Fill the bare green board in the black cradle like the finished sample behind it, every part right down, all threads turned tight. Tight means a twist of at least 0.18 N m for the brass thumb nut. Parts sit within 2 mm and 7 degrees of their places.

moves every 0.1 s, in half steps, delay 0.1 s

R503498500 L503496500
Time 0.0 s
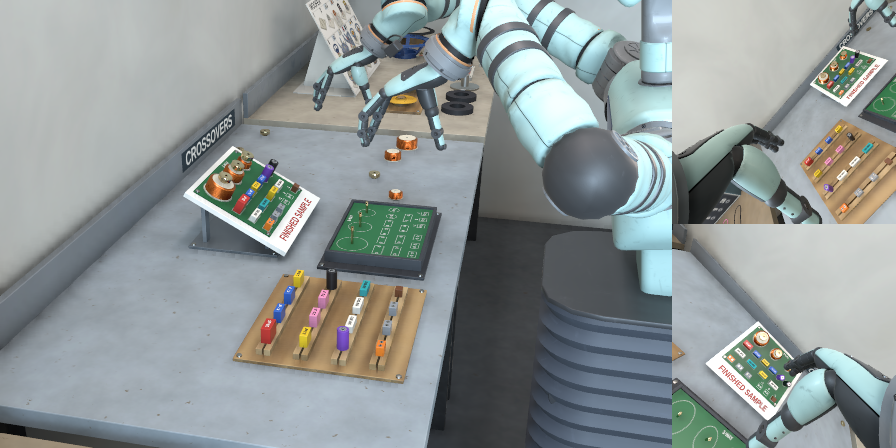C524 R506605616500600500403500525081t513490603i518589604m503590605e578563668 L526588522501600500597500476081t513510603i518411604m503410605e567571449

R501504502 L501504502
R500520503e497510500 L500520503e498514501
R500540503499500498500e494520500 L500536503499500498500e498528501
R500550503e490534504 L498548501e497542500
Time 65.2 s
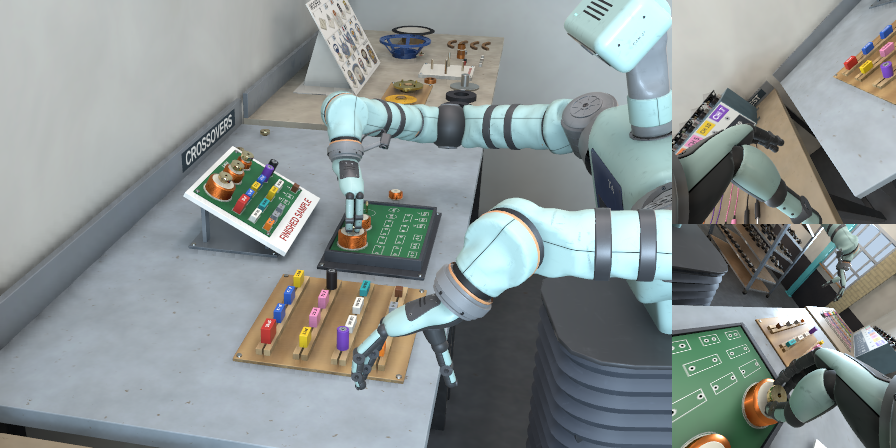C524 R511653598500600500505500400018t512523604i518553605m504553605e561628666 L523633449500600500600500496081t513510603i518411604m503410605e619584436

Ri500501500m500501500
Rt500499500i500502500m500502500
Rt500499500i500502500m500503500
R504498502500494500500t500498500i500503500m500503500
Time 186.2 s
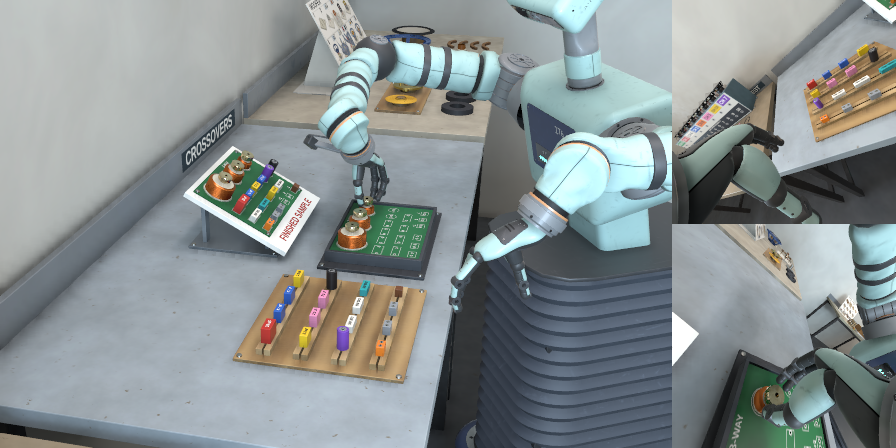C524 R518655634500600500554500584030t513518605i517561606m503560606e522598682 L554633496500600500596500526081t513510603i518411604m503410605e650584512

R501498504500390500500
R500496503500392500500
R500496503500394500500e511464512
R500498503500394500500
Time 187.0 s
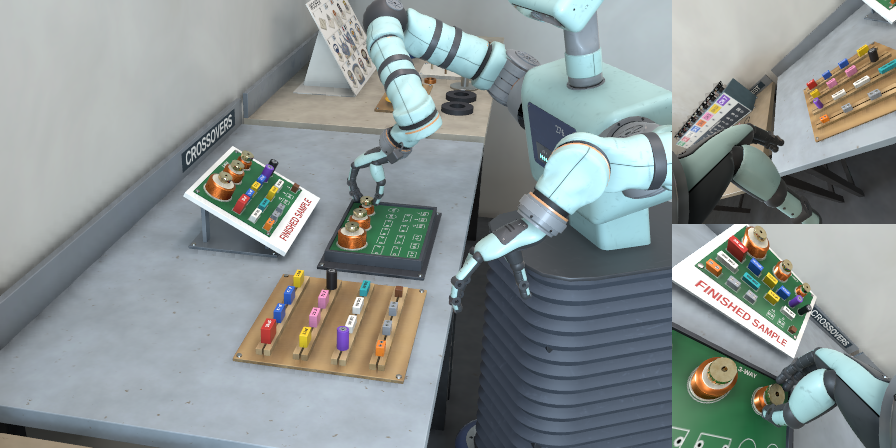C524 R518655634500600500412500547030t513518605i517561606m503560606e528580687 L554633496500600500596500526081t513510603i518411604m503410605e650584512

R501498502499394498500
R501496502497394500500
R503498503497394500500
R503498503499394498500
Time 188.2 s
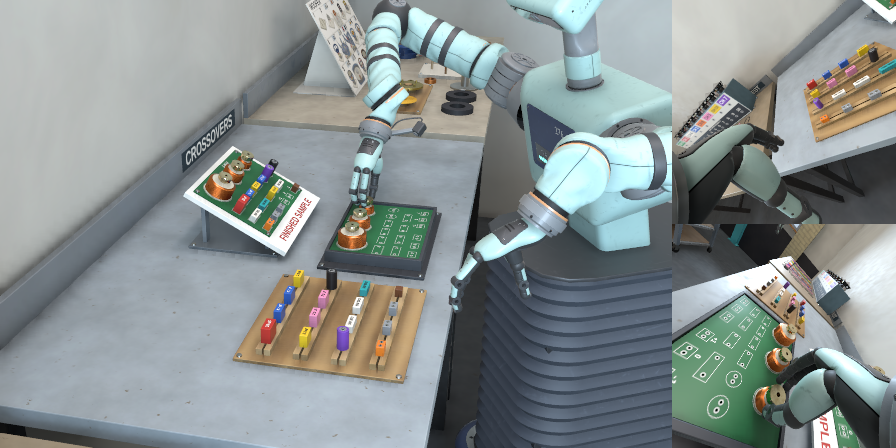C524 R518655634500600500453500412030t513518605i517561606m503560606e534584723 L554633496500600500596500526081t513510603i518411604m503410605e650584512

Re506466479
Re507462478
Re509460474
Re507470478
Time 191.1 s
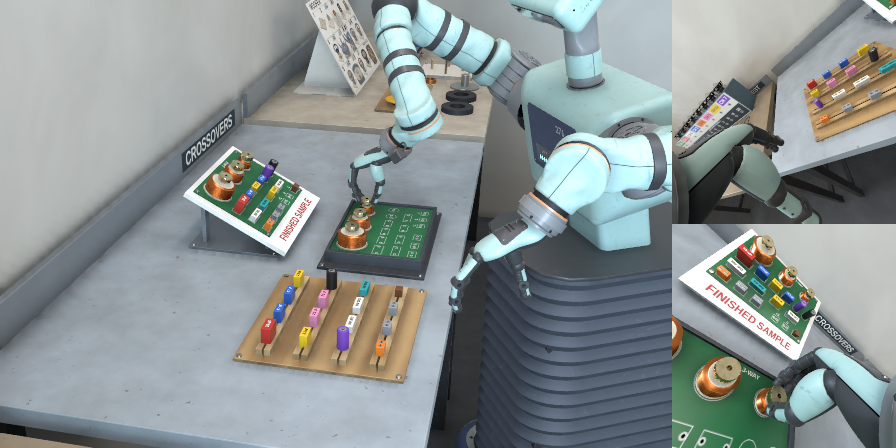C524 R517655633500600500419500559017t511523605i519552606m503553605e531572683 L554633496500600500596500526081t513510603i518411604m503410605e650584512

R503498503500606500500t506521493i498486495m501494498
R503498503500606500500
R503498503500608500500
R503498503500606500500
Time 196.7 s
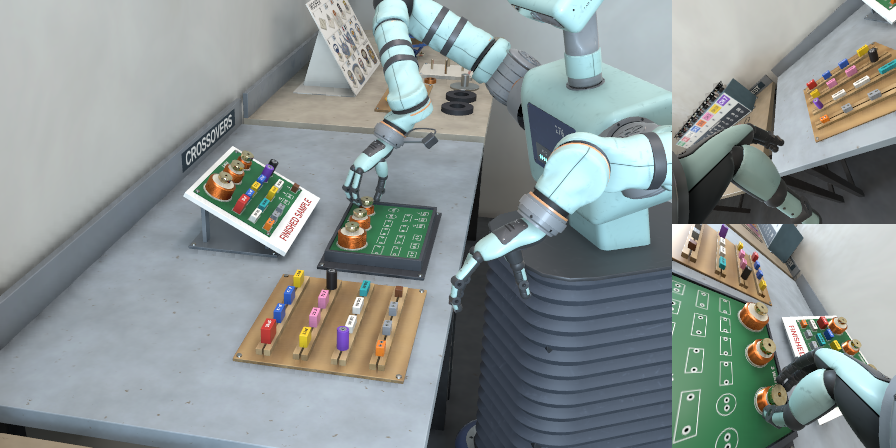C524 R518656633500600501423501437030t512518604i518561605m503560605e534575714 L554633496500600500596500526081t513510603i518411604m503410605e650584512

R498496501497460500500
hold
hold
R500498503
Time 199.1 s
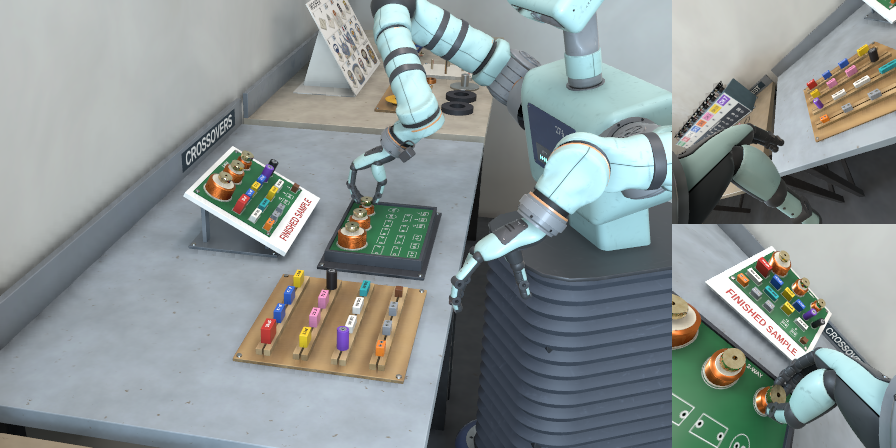C524 R518656634500600500416500554018t511522604i518553605m503552605e531573684 L554633496500600500596500526081t513510603i518411604m503410605e650584512

R501498502500608500500
R501498502500608500500
R501498502501608502500
R501498502501610502500t505518494
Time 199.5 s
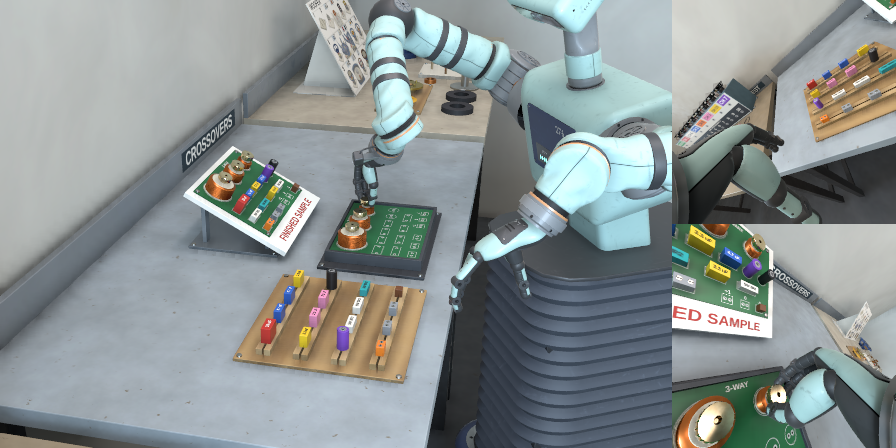C524 R518656634500600500481500598018t511523604i518554605m503553605e529579675 L554633496500600500596500526081t513510603i518411604m503410605e650584512

R503498500500610500500
R504498502500608500500
R503498503500608500500
R501498502498610501500
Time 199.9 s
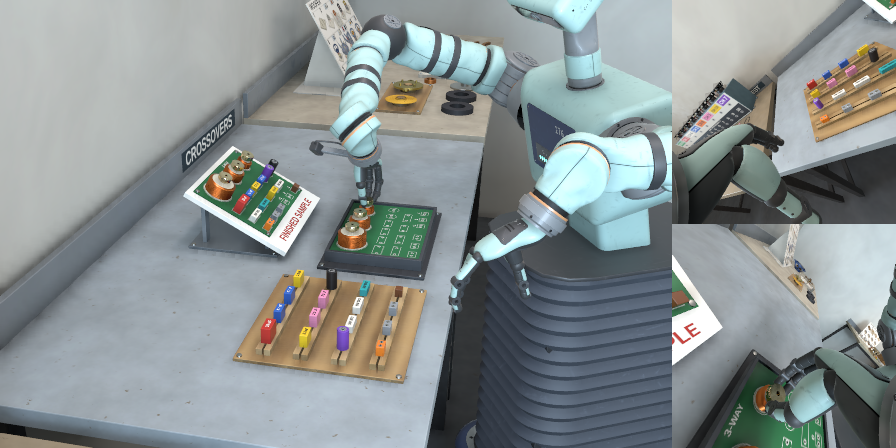C524 R518656633500600500550500586018t513523604i519555605m503553605e526586676 L554633496500600500596500526081t513510603i518411604m503410605e650584512

R503498503498608501500
R503498503499608498500
R503498503499608498500
R503498503500608500500
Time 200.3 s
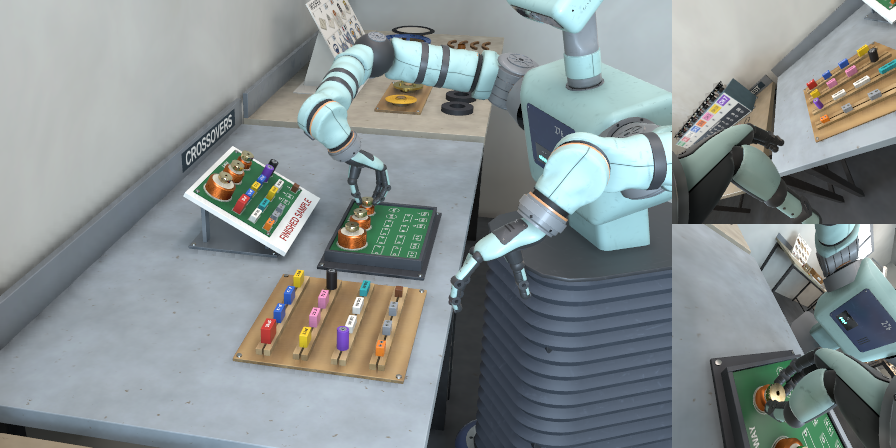C524 R518656633500600500598500522018t513523604i519555605m504552605e522598689 L554633496500600500596500526081t513510603i518411604m503410605e650584512

R501498502500608500500e504552587
R501498502497608500500
R501498502497608500500
R503498500500610500500
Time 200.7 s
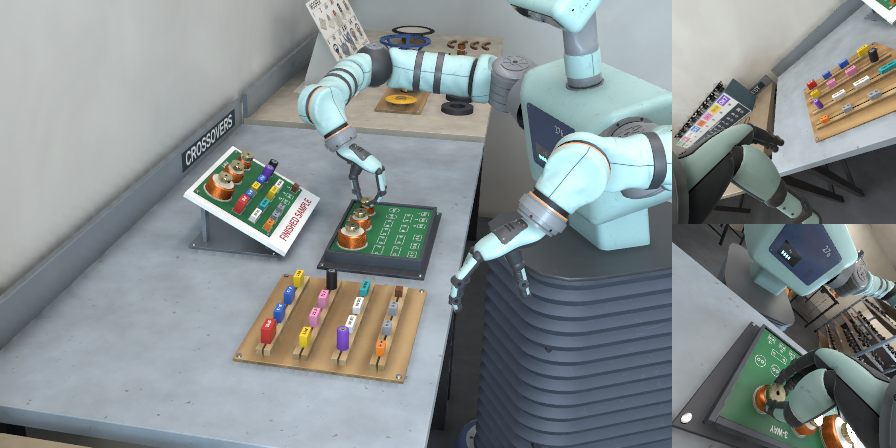C524 R518656633500600500583501444017t513523604i519555605m504552605e523608709 L554633496500600500596500526081t513510603i518411604m503410605e650584512

R503498500500606500500
R503498500497598500500
R503498500497584500500
R503496500499548498500
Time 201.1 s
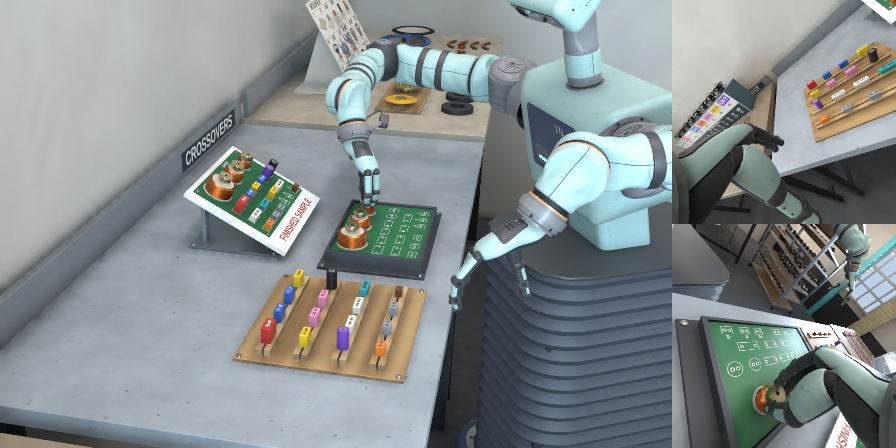C524 R518656633500600500514500401018t513523604i519554605m504552605e530608727 L554633496500600500596500526081t513510603i518411604m503410605e650584512

R503498500499516498500
hold
hold
R503498500500502500500t502513496i499492497m500496498
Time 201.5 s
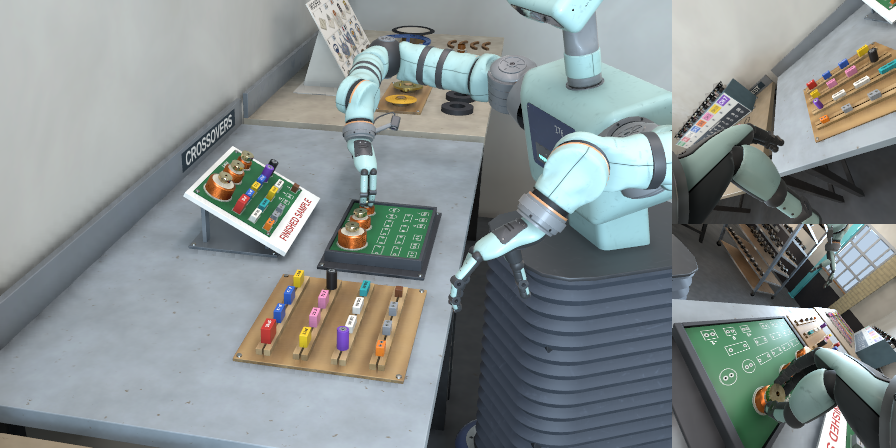C524 R518656633500600499506499400018t513523604i519554605m504552605e530608728 L554633496500600500596500526081t513510603i518411604m503410605e650584512

R503498500503506500500t500505499i500497499m500499499
Rt500499500i500501500m500501500
R503498500500500500500t500499500m500501500
Rt501499500i500502500m500502500
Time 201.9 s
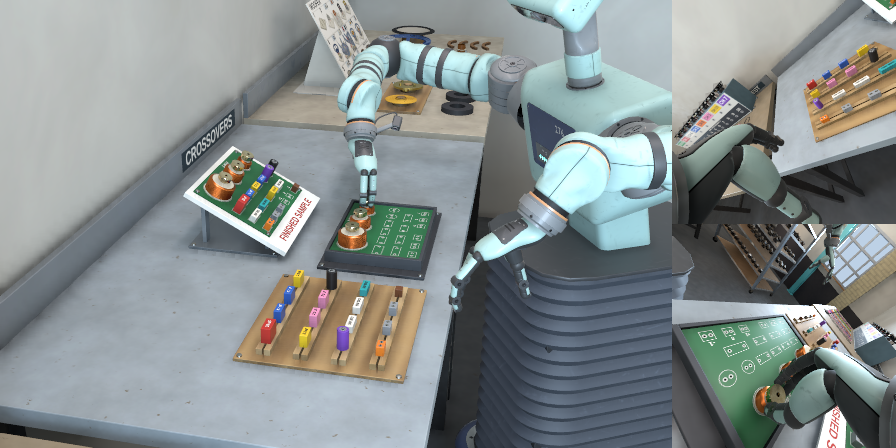C524 R518656633500600500504500400021t512520604i519555605m503553605e530607728 L554633496500600500596500526081t513510603i518411604m503410605e650584512

R501498502500496500500t501499500i500503500m500503500
R503496500500476500500t501497500i500504500m500504500
R504496502500452500500i500502500
R503498503500424500500t500497499i500501500
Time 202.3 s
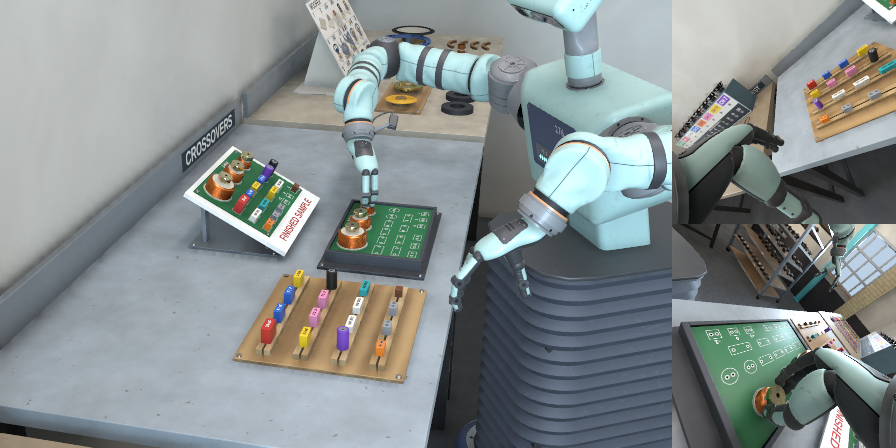C524 R518656633500600500517500401026t513518604i519558605m503556605e530608727 L554633496500600500596500526081t513510603i518411604m503410605e650584512

R503500503500402500500t499500500i500501500m500503500
R503498500500392500500t500501500m500503500
R504496502500392500500i499501500
R503496503500390500500
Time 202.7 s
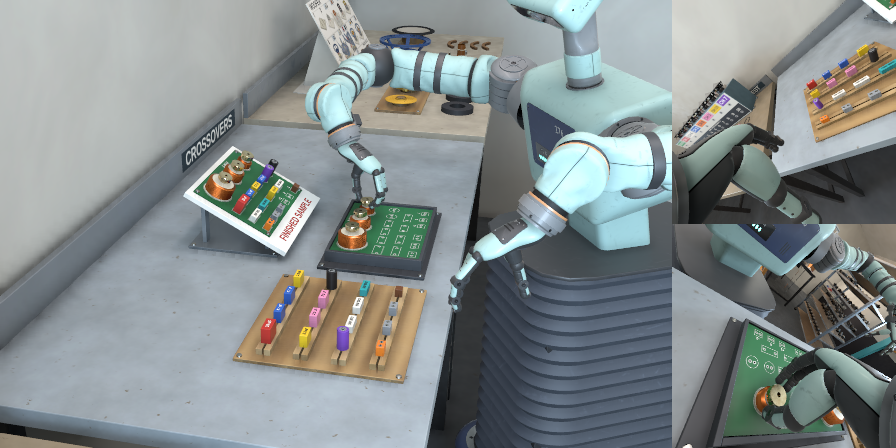C524 R518656633500600500578500438029t513518604i519559605m503559605e525609716 L554633496500600500596500526081t513510603i518411604m503410605e650584512

R503496503501390502500
R504496505500392503500
R502498506500392503500i500501500
R501498504501392502500
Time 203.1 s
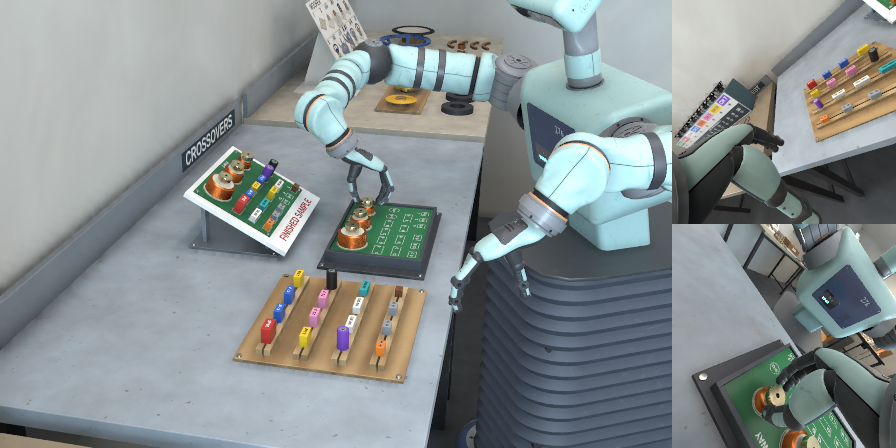C524 R519656634501600499599500515029t513518604i518559605m503560605e521603697 L554633496500600500596500526081t513510603i518411604m503410605e650584512

R501496504503390503500
R500496506501390504500
R498496504500390503500
R498496504501390502500
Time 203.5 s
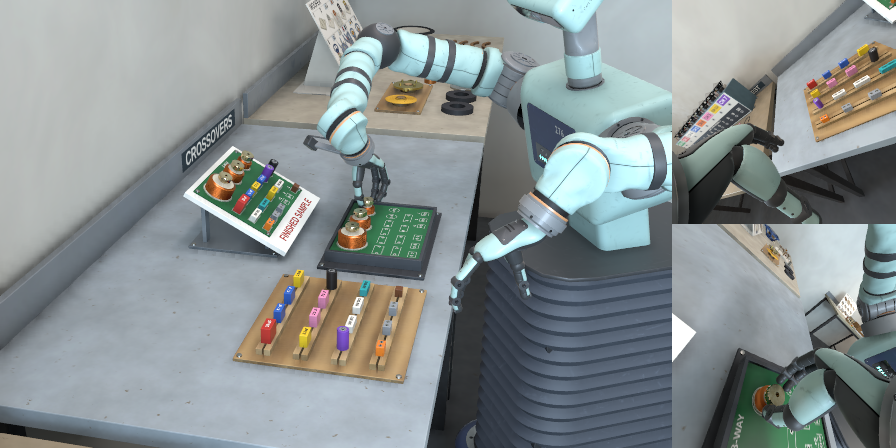C524 R518656634500600499547501588029t513518604i518560605m503560605e525588678 L554633496500600500596500526081t513510603i518411604m503410605e650584512

R500498506501392502500
R500498503501392502500
R500496503500392500500
R500496503500392500500
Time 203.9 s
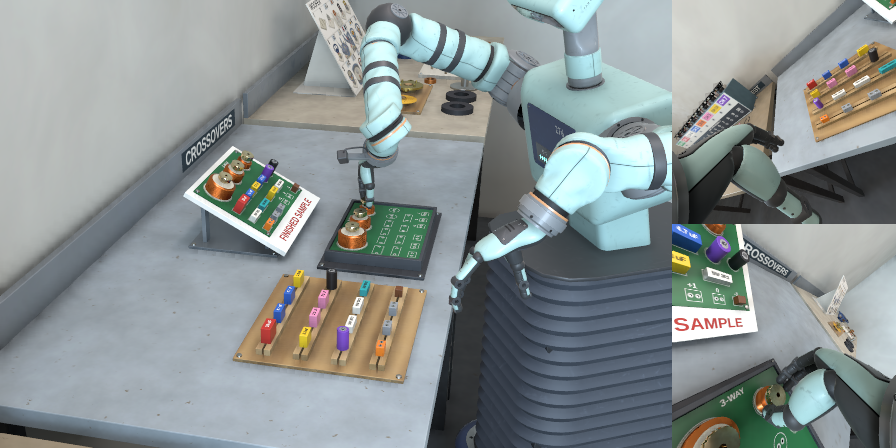C524 R518656634500600500467500594029t513518604i518560605m503560605e530578676 L554633496500600500596500526081t513510603i518411604m503410605e650584512

R500498503500392500500
R500498500500394500500
R500496500497394500500
R501496502497394500500
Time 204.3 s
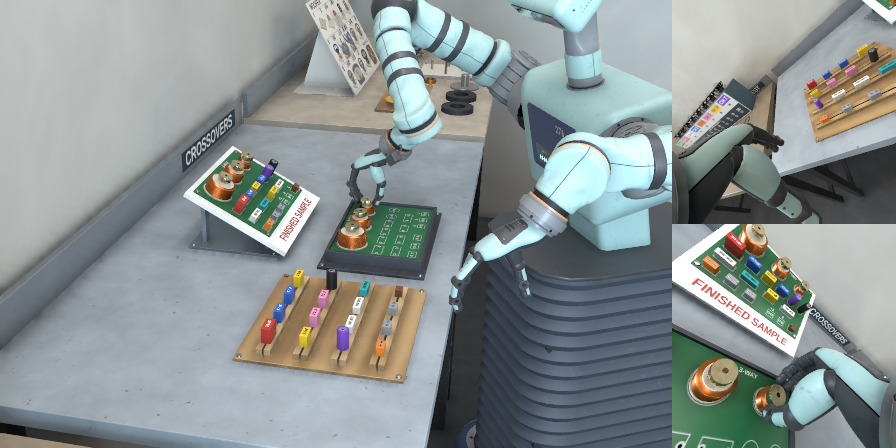C524 R518656634500600500408500540029t513518604i518560605m503560605e532572687 L554633496500600500596500526081t513510603i518411604m503410605e650584512

R501496502500394500500
R501498502500394500500
R501498502499392498500
R501498502499392498500
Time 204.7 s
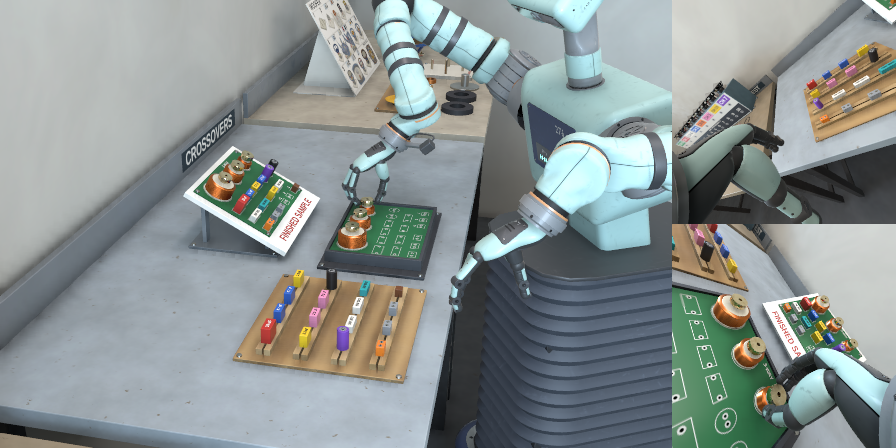C524 R518656633500600501405500469029t513518604i518560605m503560605e532572701 L554633496500600500596500526081t513510603i518411604m503410605e650584512

R500498503499398498500
R500496503497416500500
R500496503497440500500
R498496501499468498500
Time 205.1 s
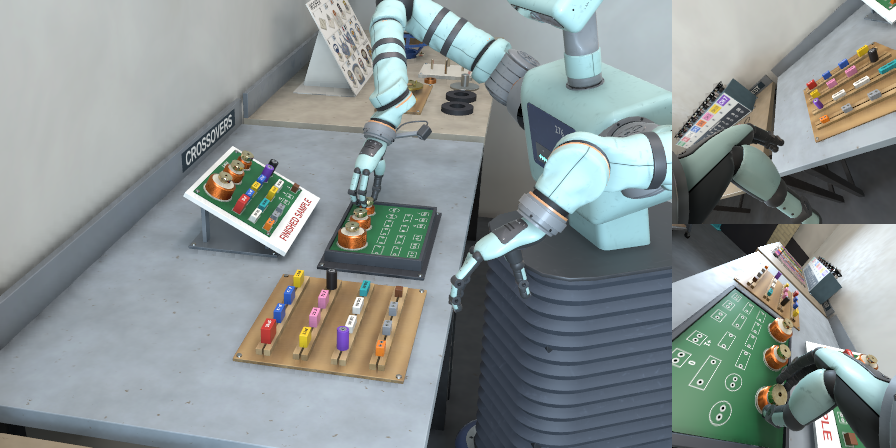C524 R518656634499600500447500415029t513518604i518560605m503560605e535576717 L554633496500600500596500526081t513510603i518411604m503410605e650584512

R498498501499490498500
hold
R501498502500500500500
hold
hold
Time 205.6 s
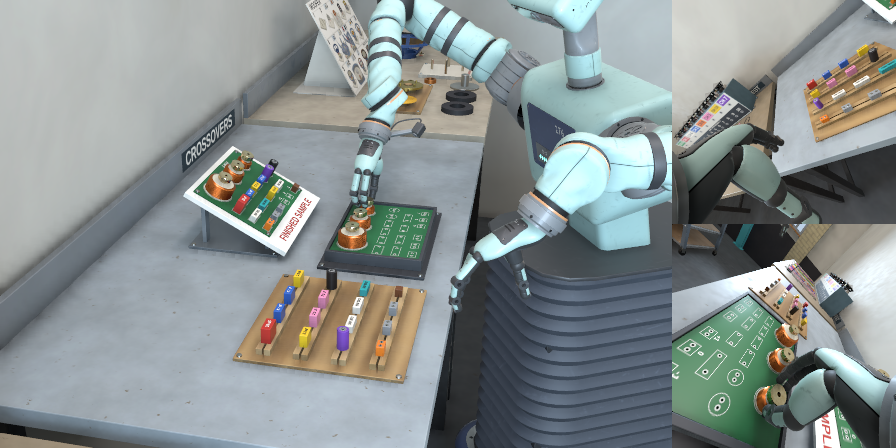C524 R518656633500600500456500410029t513518604i518560605m503560605e536575718 L554633496500600500596500526081t513510603i518411604m503410605e650584512

R501496502500504500500t500502500i500499500m500498500
R501496502500506500500t500504500i500496500m500496500
Rm500496500
Rt499504500m500496500
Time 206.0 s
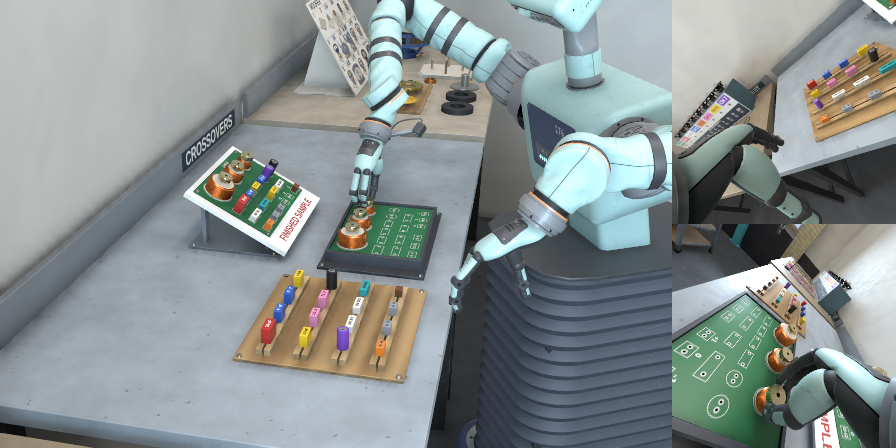C524 R518656633500600500453500411025t513520604i518558605m503557605e536575718 L554633496500600500596500526081t513510603i518411604m503410605e650584512

Rt500499500i500497500m500496500
Ri500497500m500496500
Rt500498500i500497500m500495500
Rt499500500i500501500m501500500
Rt500507499i500498499m500499499
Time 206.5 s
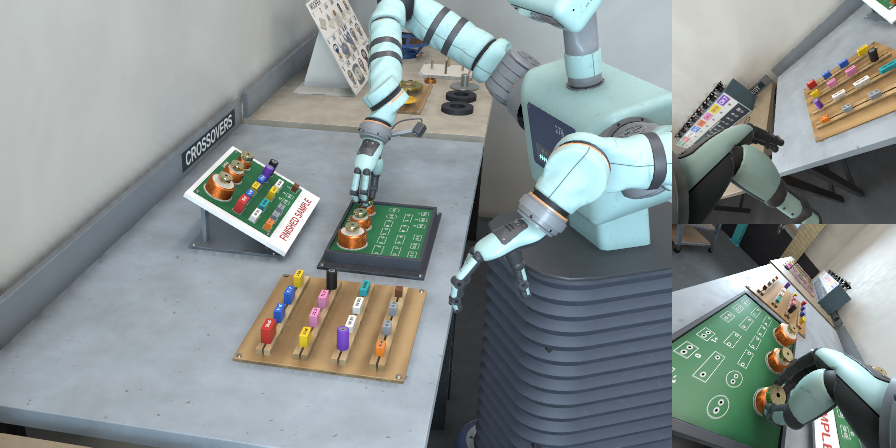C524 R518656633500600500453500412022t513519604i518555605m503553605e536575718 L554633496500600500596500526081t513510603i518411604m503410605e650584512

R503498503500506500500t501514497i500494498m500497498
R503500503500528500500t502518495i499491497m500495497
R503498503500556500500t501513497i499493498m500495498
R501498502500582500500i499492498m500494498
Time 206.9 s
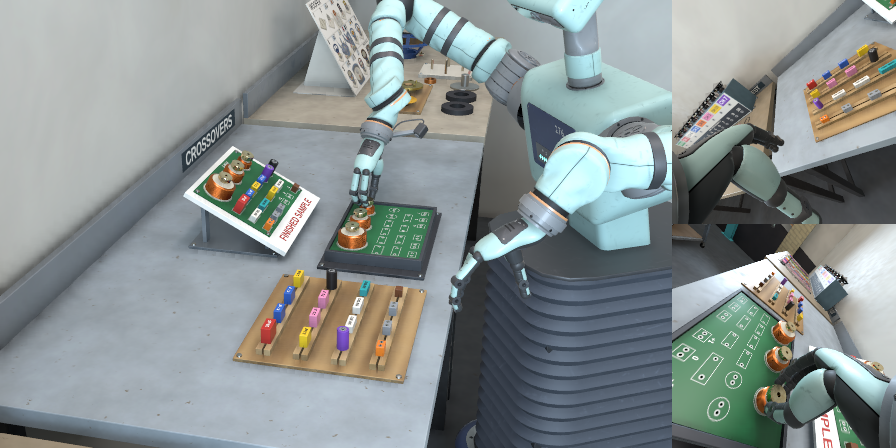C524 R518656633500600500446500416019t513522604i518554604m503553605e535576718 L554633496500600500596500526081t513510603i518411604m503410605e650584512

R500498503500600500500e483484429
R500496503498606501500t502514496i500491497
R500498503501608502500t502516495i500490497m501494498
R500498503501608502500t502517495i500489497m501494498
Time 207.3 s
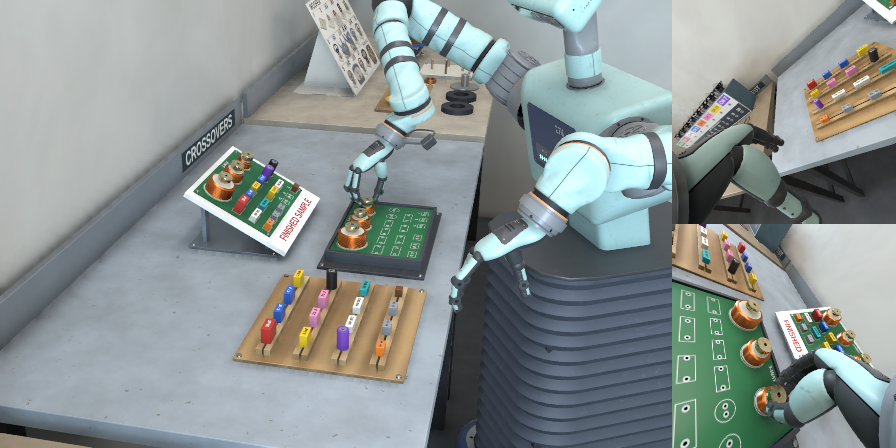C524 R518656633501600500404501471018t512522604i518554605m503553605e532573705 L554633496500600500596500526081t513510603i518411604m503410605e650584512

R501498504501610502500i499490497
R503498503500610500500
R503498503500608500500
R504498505502608499500
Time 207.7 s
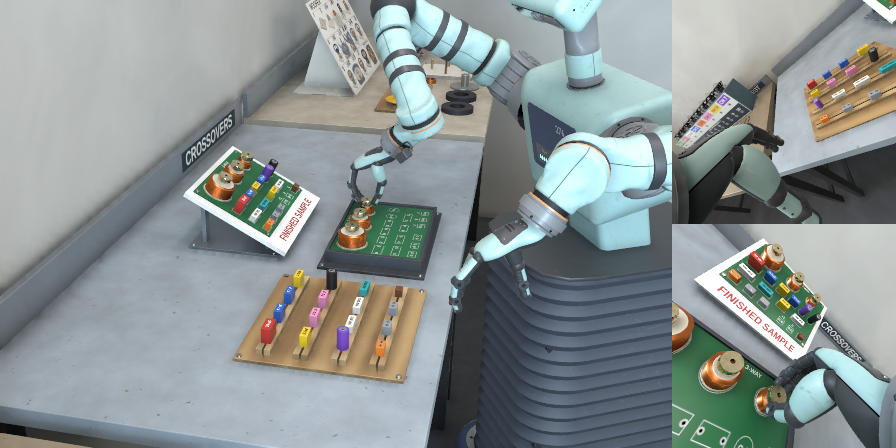C524 R518656634500600499414500551018t512523604i518553605m503553605e531573685 L554633496500600500596500526081t513510603i518411604m503410605e650584512

R504498505502608499500
R503498503500606500500
R504498502500606500500
R505498503500606500500
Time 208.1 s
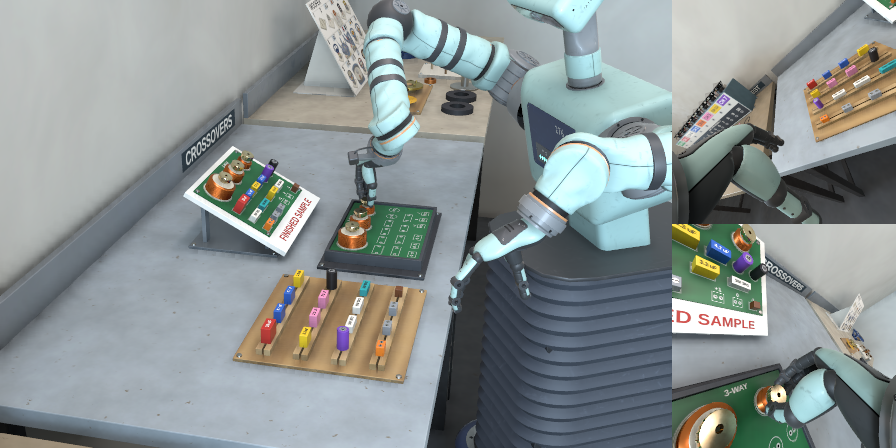C524 R518656634500600500479500598018t512523604i518553605m503553605e529579676 L554633496500600500596500526081t513510603i518411604m503410605e650584512

R504498502500606500500
R504498502500606500500
R504498502500606500500
R503498503500606500500
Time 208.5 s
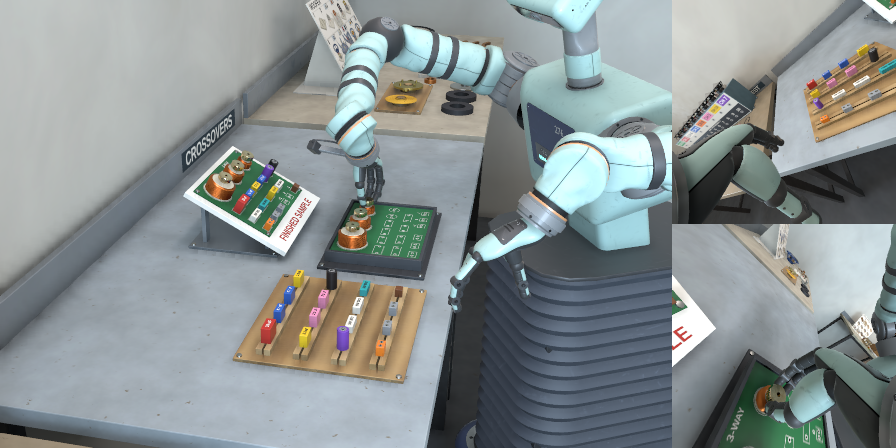C524 R518656634500600500557500582018t513523604i518554605m503552605e525589679 L554633496500600500596500526081t513510603i518411604m503410605e650584512

R503498503498606501500
R504498502498608501500t501514496i499491497m500495498
R504498502500608500500t502516495i499490497e495562582
R503498503500608500500t502514496i499491497
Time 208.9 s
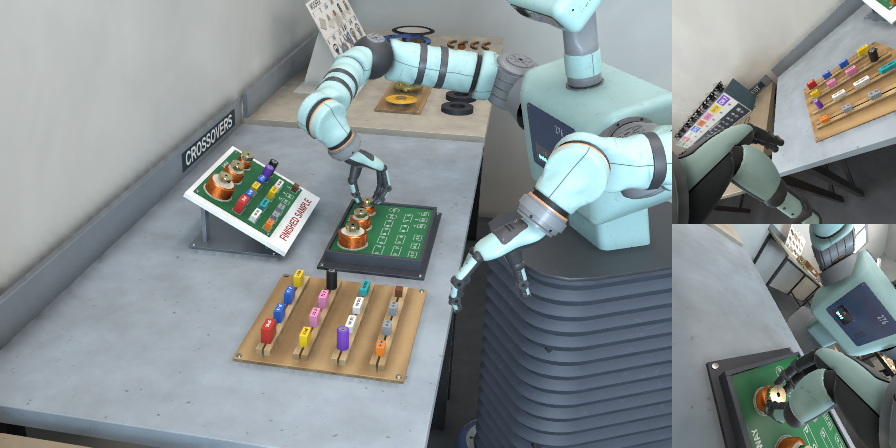C524 R518656634499600500599501515018t513522604i518553605m503552605e522600694 L554633496500600500596500526081t513510603i518411604m503410605e650584512

R501498502500608500500t501513497i500493498m500496499
R501498502499608498500t502515496i500492497
R501498502499610498500t502517495i500490497m501495498
R501498502500608500500
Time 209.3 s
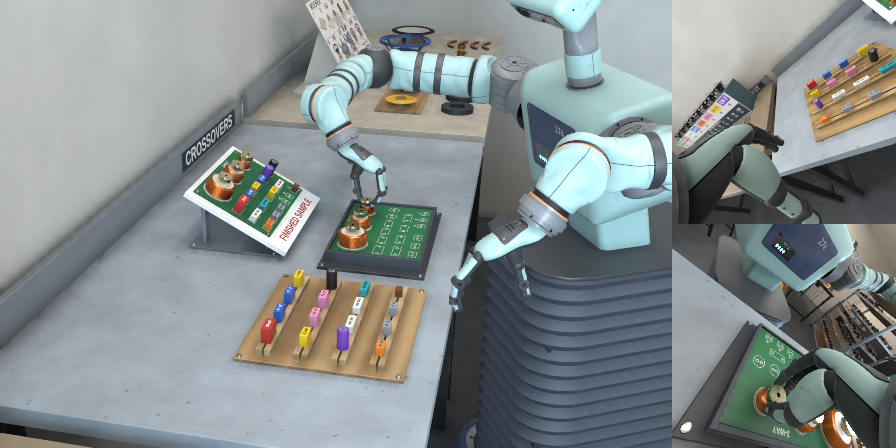C524 R518656634499600500572501431018t512522604i518553605m503552605e526611718 L554633496500600500596500526081t513510603i518411604m503410605e650584512

R501498502500606500500i499490497
R501498502499590498500m500494498
R501496502497570500500
R501496502498540501500
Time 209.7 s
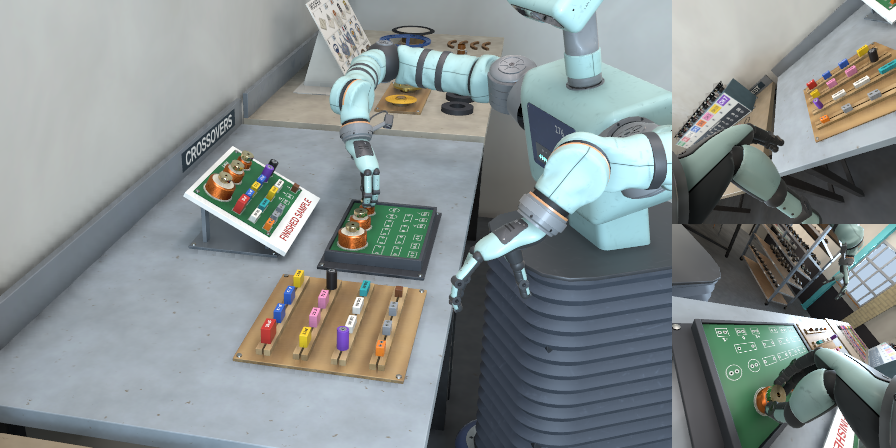C524 R518656633500600500508500400018t512523604i518553605m503553605e531609728 L554633496500600500596500526081t513510603i518411604m503410605e650584512

R501498502500514500500
Rt503514496i499491497
R501496502t503511497i499493498m501496498
Rt502508498i499495498
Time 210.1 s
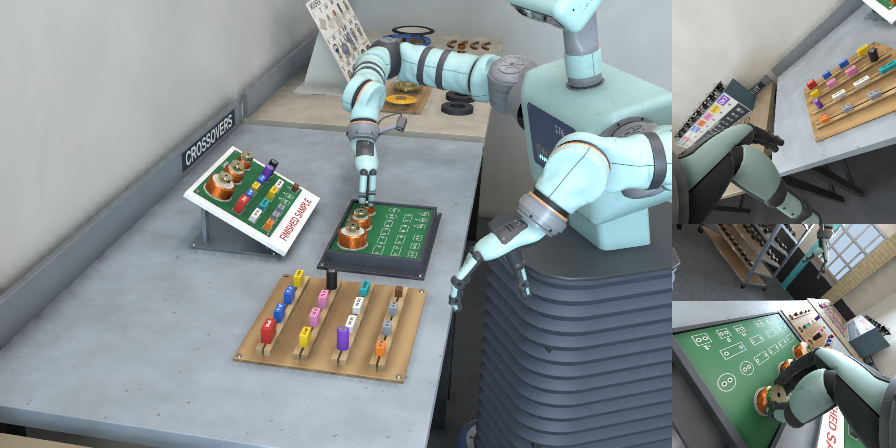C524 R518656633500600500496500400018t512523604i518553605m503553605e531609729 L554633496500600500596500526081t513510603i518411604m503410605e650584512

R501498502500502500500t500503499i500498499m500499499
R501498502500506500500t499500500i500501500m499500500
Rt499499500m499501500
Rt500499500i500502500m500502500
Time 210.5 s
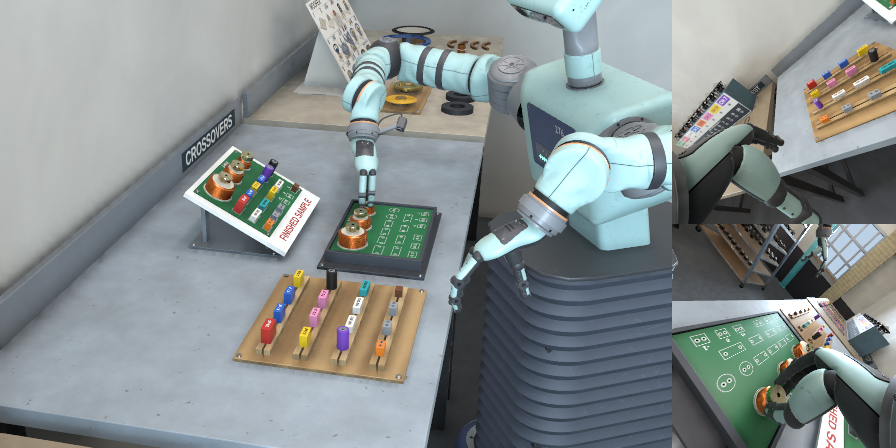C524 R518656633500600500493500400021t512521604i518555605m503553605e531608729 L554633496500600500596500526081t513510603i518411604m503410605e650584512

Rt500498500i500502500m500503500
R503498503500496500500t501497500i500504500m500504500
R503496503500472500500i500503500
R503496503500444500500t501499500m500504500
R503498500500418500500i500501500
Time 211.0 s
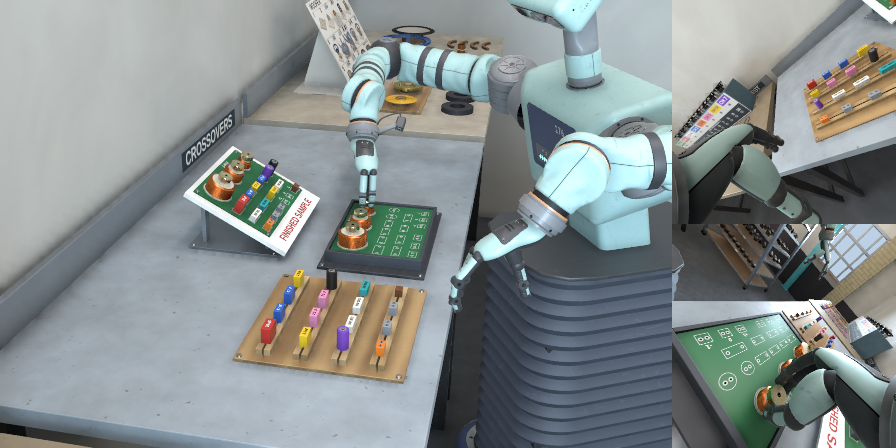C524 R518656634500600500502500400027t512518604i518558605m503557605e531609728 L554633496500600500596500526081t513510603i518411604m503410605e650584512

R501500502500400500500m501502500
R501498502500392500500i499501500
R504496502498390501500
R504496502498390501500
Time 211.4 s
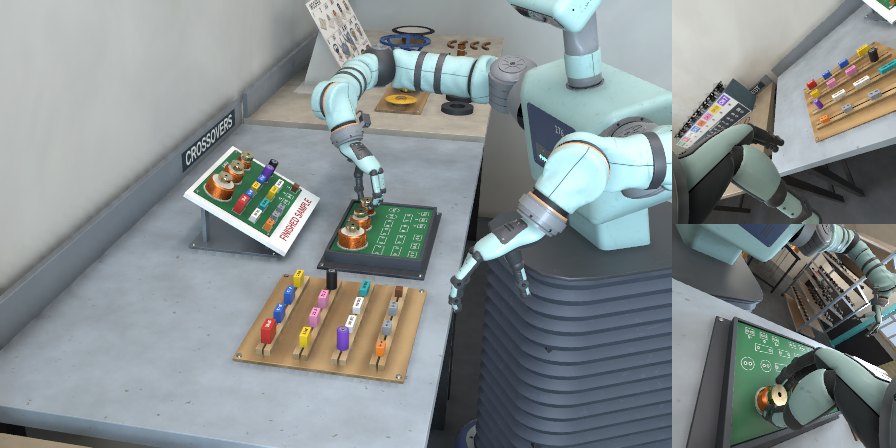C524 R518656634501600500566500425029t513518604i518559605m503560605e525611717 L554633496500600500596500526081t513510603i518411604m503410605e650584512

R503498503501390502500
R503498503501390502500
R501498504501392502500
R501498504501392502500
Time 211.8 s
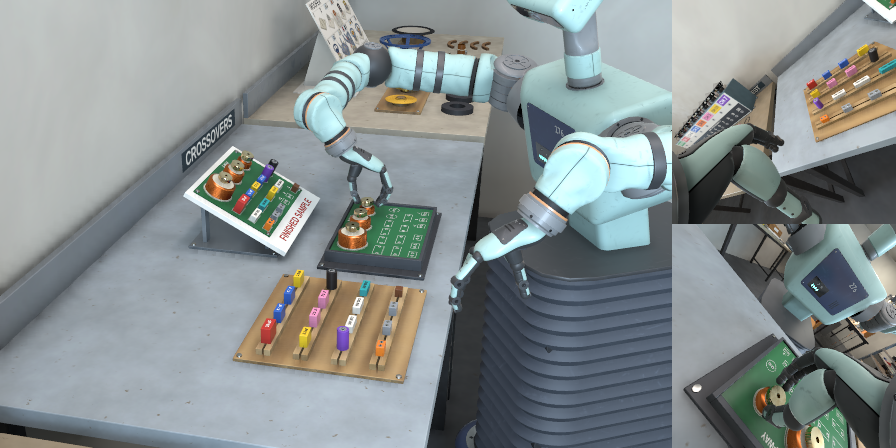C524 R519656634501600499600499509029t513518604i517560605m504560605e521602693 L554633496500600500596500526081t513510603i518411604m503410605e650584512

R501496504500390503500
R500496503501390504500
R500498503501392504500
R500498506500390503500
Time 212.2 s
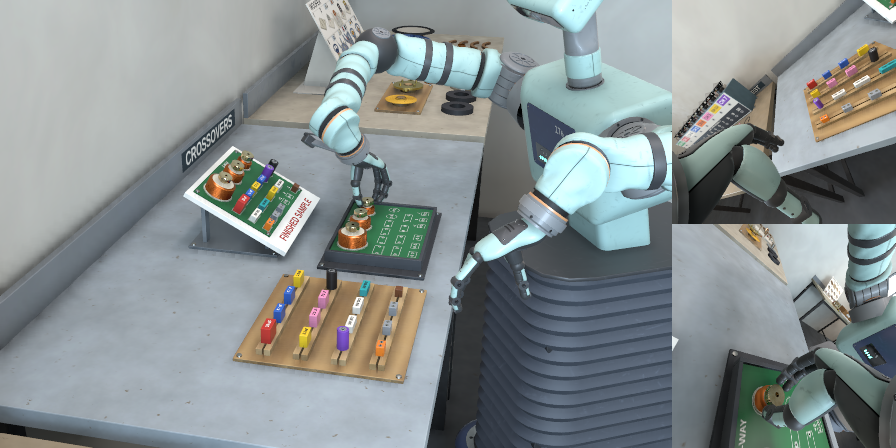C524 R519656634501600500562500579029t513518604i517560605m504560605e525589679 L554633496500600500596500526081t513510603i518411604m503410605e650584512

R500498506501390502500
R498496504501392502500
R500496503500392500500
R501496502500392500500
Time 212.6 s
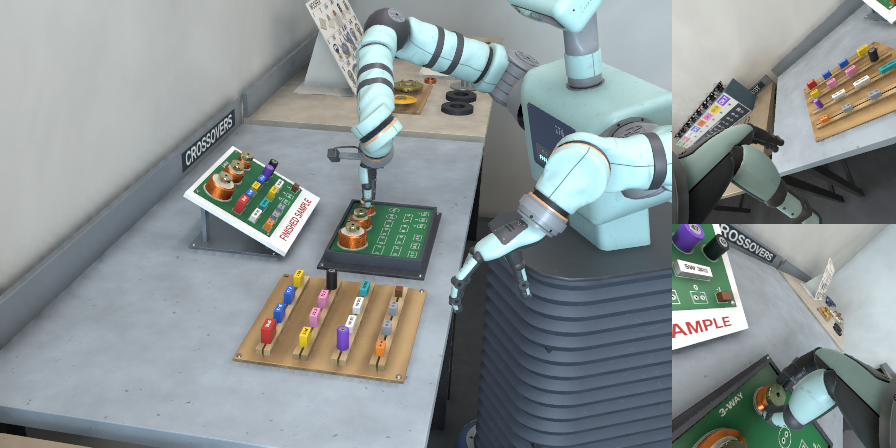C524 R518656634500600500494500600029t513518604i517560605m504560605e528581676 L554633496500600500596500526081t513510603i518411604m503410605e650584512

R501498502500396500500
R501498502500412500500
R501496502498432501500
R501496502498462501500
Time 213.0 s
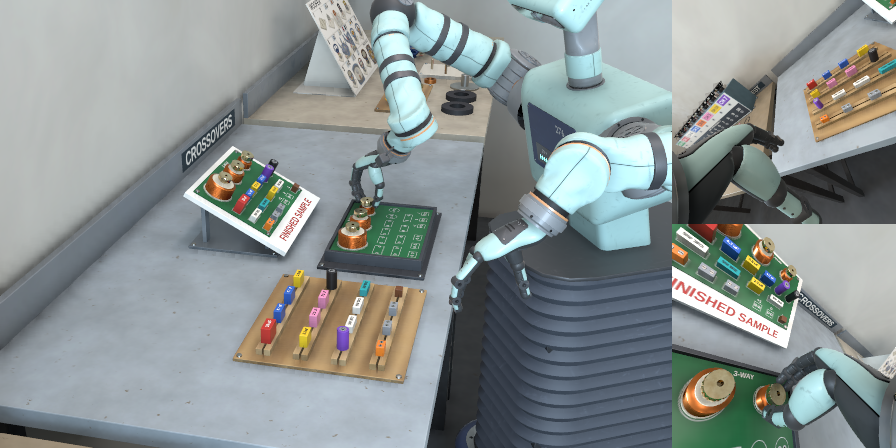C524 R518656634500600501426500567029t513518604i517560605m504560605e531574681 L554633496500600500596500526081t513510603i518411604m503410605e650584512

R501498502500488500500
hold
hold
R500496503499504498500t500503500i500499500m500497500
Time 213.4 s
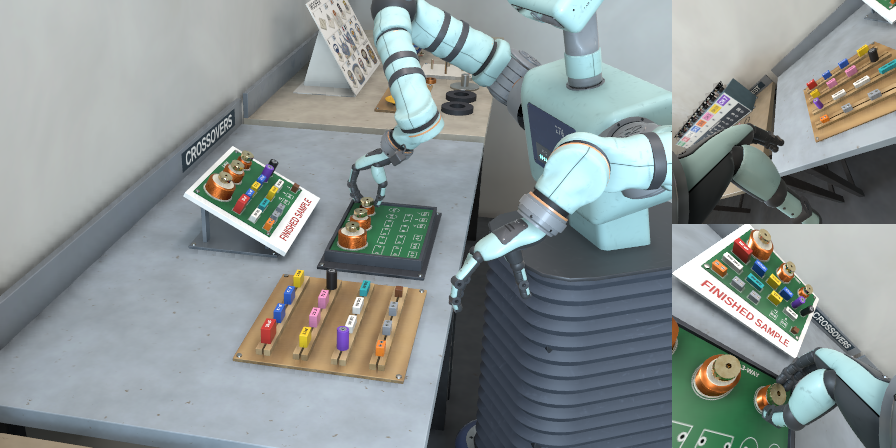C524 R518656634500600501415499553029t513518604i517560605m504560605e531573683 L554633496500600500596500526081t513510603i518411604m503410605e650584512

R500496503499506498500t500505500i500497500m500495500
Rm500495500
R500498500t500504500i500497500m500495500
Rt500499500i500497500m500495500
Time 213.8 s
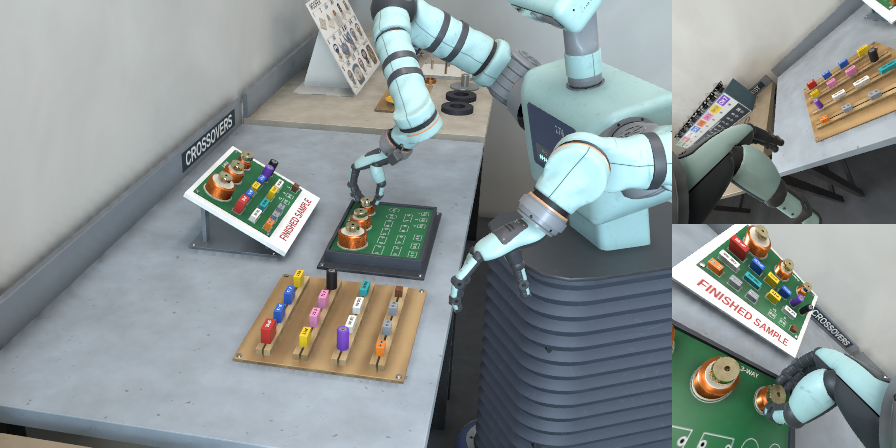C524 R518656634501600500417500555023t513521604i517558605m504556605e531573683 L554633496500600500596500526081t513510603i518411604m503410605e650584512

Ri500497501m500499500
Ri500496501
Rt500501500i500501500m500498499
Rt501509498i500497498m500496498
R501498502498506501500t501514497i500493497m500494498
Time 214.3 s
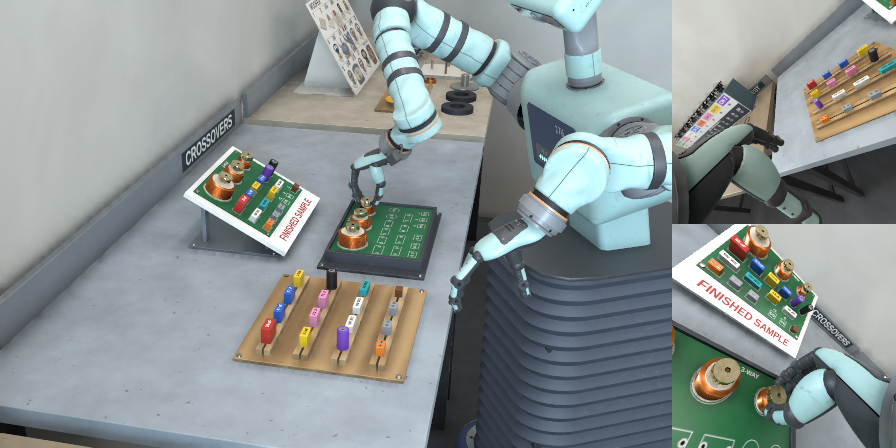C524 R518656633501600500417500556022t513520604i517555606m504554606e531573683 L554633496500600500596500526081t513510603i518411604m503410605e650584512

R501498502498540501500t501512497i500494498
R501498502500576500500t501512497i500493498m500494498
R501498502502584499500t502513496
R501496502500576500500t502515496i499492498m500493498
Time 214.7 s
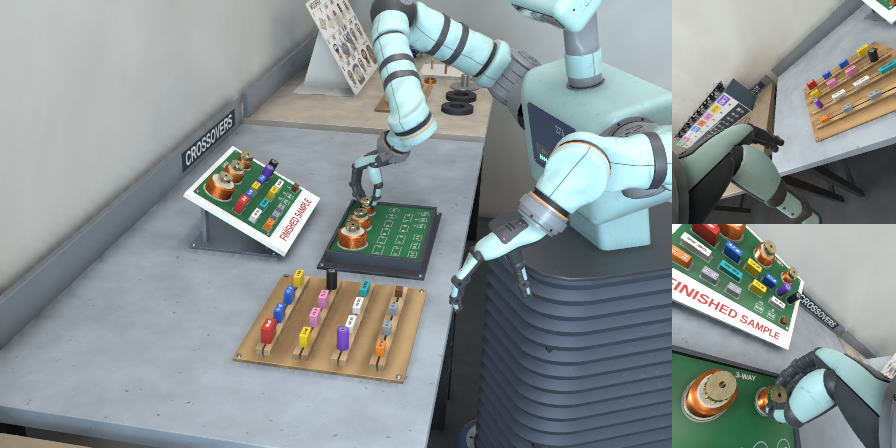C524 R518656633500600500443500582018t512523604i518554605m503553605e530576677 L554633496500600500596500526081t513510603i518411604m503410605e650584512

R503496503500566500500t502516495i499491497m501492497
R503496503500560500500t503517495i499490497e489528488
R503498503500556500500t502514496i500492497m501493497
R503498503500554500500t502511497i500494498m500494497
